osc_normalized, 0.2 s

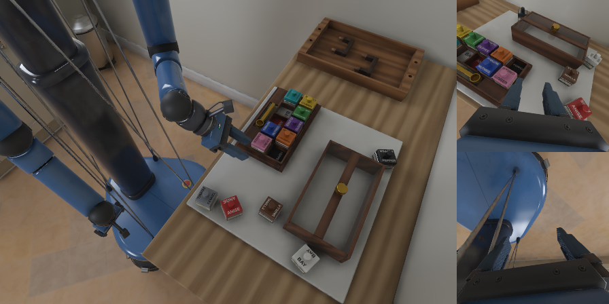R 59 -216 539, -30 0 -95, 14 -99 -4, 94. L 414 141 924, 70 32 -64, 42 -91 0, 42. Base. Camera 617 -212 1568, -31 42 -85, 82 58 -1

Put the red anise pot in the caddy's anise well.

[0.000, 0.000, 0.000, 0.000, 0.000, 0.000, -1.00, -0.008, -0.203, -0.005, 0.005, 0.026, -0.207, 0.09, 0.000, 0.000, 0.000]
